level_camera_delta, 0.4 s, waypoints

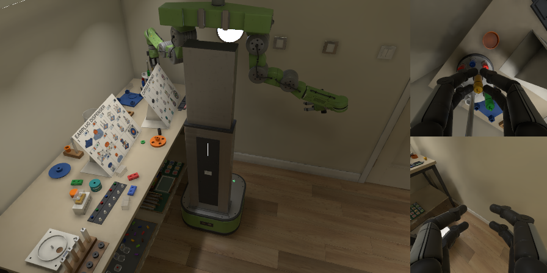R 644 990 1482, -32 54 78, 93 0 38, 40, tips 18 -28 147, 18 28 146, -18 28 146, -18 -28 147. L -394 971 1992, 0 100 0, 43 0 -91, 2, tips 18 9 147, 18 -9 147, -18 -17 147, -18 17 147. Base. Camera 1150, -1 64 77, 100 1 0

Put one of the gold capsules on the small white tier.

R500500500500500500501t500501500i500500500m500500500r500500499 L499500481500512500498t500492496i500512495m500513495r500486495 B500500500
